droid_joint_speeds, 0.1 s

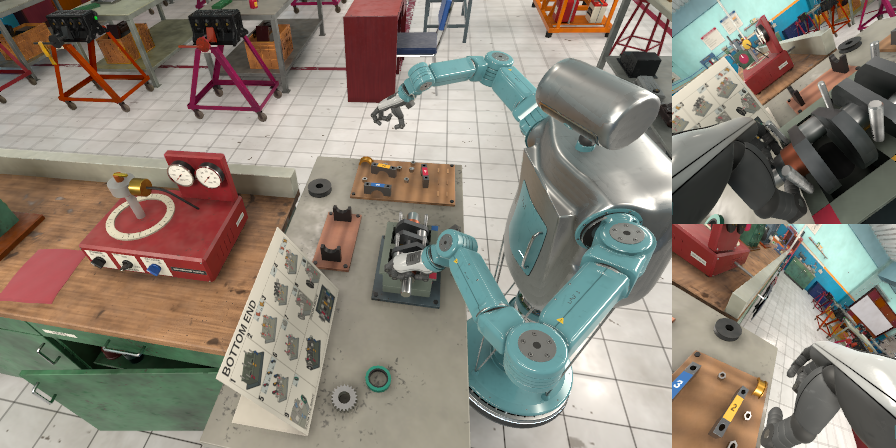R joints 137 79 -120 109 68 -76 58, 498 -458 202, 0 0 -100, 89 -45 0, 32, tips 15 14 108, 16 79 109, 6 44 74. L joints 88 49 -89 127 47 -71 79, 468 127 85, -2 -14 -99, -99 14 0, 24, tips 17 -20 107, 17 -74 108, 6 -43 74. Torso joints 287. Base. Camera 561 781 938, 9 -71 -70, -100 -6 -7

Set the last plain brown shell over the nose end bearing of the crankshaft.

[0.00, 0.00, 0.00, 0.01, 0.00, 0.00, 0.00, 0.66, 0.000, 0.000, 0.000, 0.000, 0.000, 0.000, 0.000, 0.000, 0.000, 0.06, 0.12, 0.05, 0.04, 0.12, 0.01, -0.09, 0.71, -0.005, 0.057, 0.014, -0.010, -0.048, 0.009, 0.000, 0.000, 0.000, 0.000, 0.000, 0.000, 0.00]
